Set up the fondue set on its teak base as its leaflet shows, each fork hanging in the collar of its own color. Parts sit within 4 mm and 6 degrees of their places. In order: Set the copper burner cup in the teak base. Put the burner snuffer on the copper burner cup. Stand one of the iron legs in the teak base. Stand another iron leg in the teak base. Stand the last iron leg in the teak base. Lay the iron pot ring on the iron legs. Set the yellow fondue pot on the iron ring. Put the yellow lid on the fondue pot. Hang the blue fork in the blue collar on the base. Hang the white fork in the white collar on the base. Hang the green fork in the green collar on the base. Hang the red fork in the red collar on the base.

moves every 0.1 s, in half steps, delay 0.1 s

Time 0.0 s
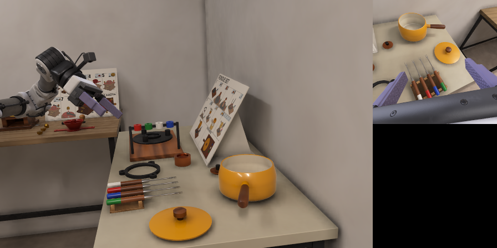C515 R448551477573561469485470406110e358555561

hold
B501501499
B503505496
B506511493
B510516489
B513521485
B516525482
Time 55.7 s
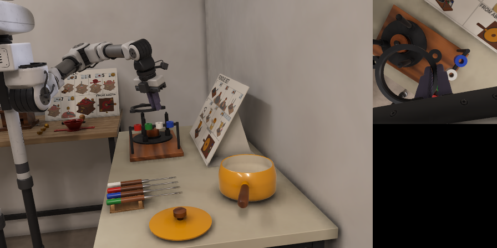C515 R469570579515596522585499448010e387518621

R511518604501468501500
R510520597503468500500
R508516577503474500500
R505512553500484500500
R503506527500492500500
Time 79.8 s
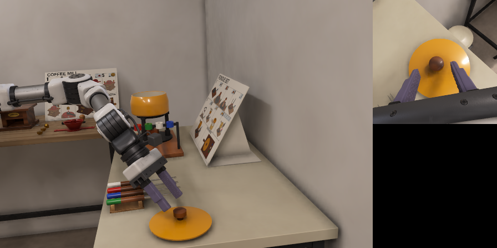C515 R488600438558578476463499407058e410541530

R517528492
R510514496
R504504499
hold
R500500500500502500463
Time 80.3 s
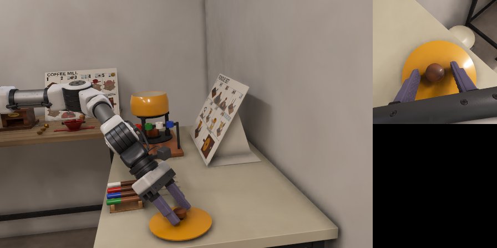C515 R492606436558578476463500407058e411545526

hold
hold
hold
hold
hold
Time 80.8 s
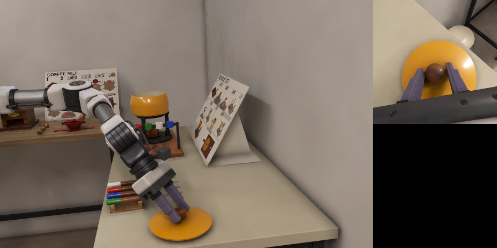C515 R492606436558578476462499408031e411546526

hold
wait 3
R500476503
R500450508500498500500
R495426529499492499500
R488418555499486499500
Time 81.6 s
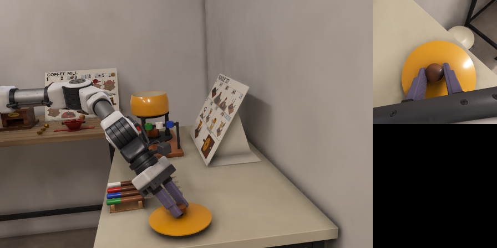C515 R492600437558578477463499407031e410541529

R489414570500484500500
R487414574500484500500
R487414574501484499500
R487414574501482499500
R487416574500482500500
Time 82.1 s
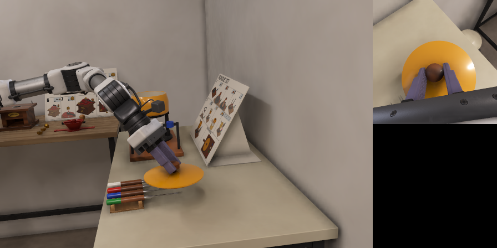C515 R489580454561578484475500403031e407530541

R487416577499482499500
R487414577499482499500
R487414577500484500500
R485420579500484500500e463450539
R485426584500482500500e467472544
